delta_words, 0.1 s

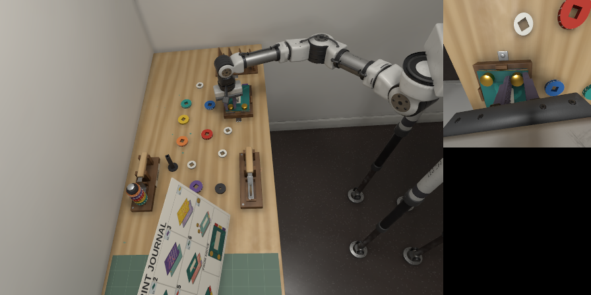R -73 955 845, 1 100 1, -99 1 -17, 25. Base. Camera 1008, -10 83 55, 99 12 0

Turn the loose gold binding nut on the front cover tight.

R right 0 tipaway 1 cw 30 close 14 B500500500
